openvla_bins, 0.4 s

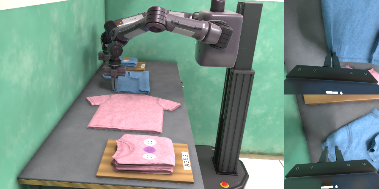R -215 -148 1740, -4 93 37, 100 4 0, 22. L -148 -37 1502, -4 93 37, 100 4 -2, 5. Base. Camera 1317, 3 -93 -37

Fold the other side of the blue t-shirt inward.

124 132 128 128 129 127 88 128 128 128 128 128 128 15 128 128 128
